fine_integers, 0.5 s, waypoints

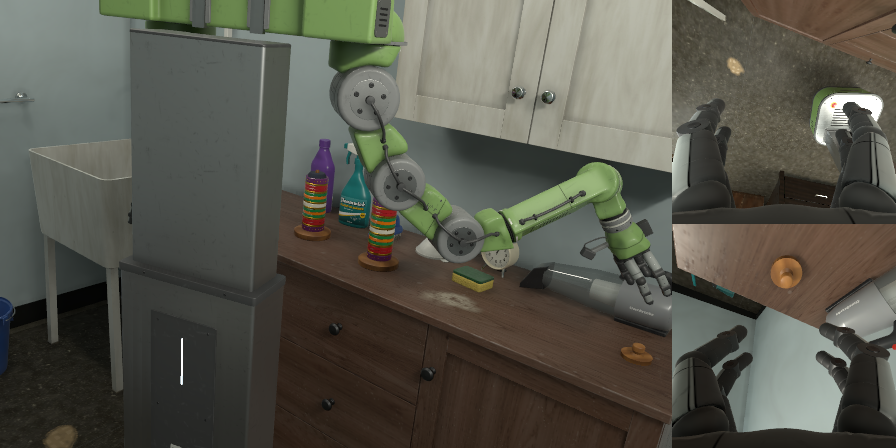R 387 -759 177, 20 -55 -81, 94 33 1, 80, tips 18 -49 146, 18 48 147, -18 47 146, -18 -48 146. L 364 477 60, 0 0 -100, 0 -100 0, 126, tips 18 74 147, 18 -74 147, -18 -74 147, -18 74 147. Base. Camera -987 -583 646, 89 34 -31, 39 -92 9
38692,-75872,17709,15026,21142,-4733,8039,1839,-4863,14630,1842,4776,14700,-1842,4726,14616,-1842,-4790,14628,36418,47677,5951,-31403,10,12,12610,1842,7399,14658,1842,-7408,14654,-1842,-7407,14654,-1842,7406,14654,0,0,0

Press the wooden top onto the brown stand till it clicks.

40444,-77753,6715,15857,20743,-4943,8084,1839,-4850,14632,1842,4807,14700,-1842,4758,14616,-1842,-4828,14614,36423,47690,5940,-31402,10,16,12610,1842,7399,14658,1842,-7408,14653,-1842,-7408,14653,-1842,7406,14654,0,-8,-1
